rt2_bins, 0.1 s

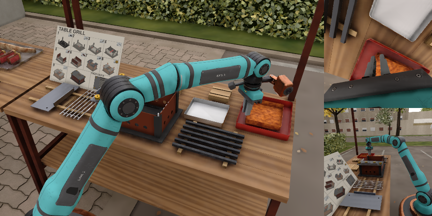R 882 -371 70, 0 0 -100, 55 84 0, 13. Base. Camera -106 -711 796, 62 52 -59, 64 -77 0

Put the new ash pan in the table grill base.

0 124 140 128 129 127 163 226 128 128 128
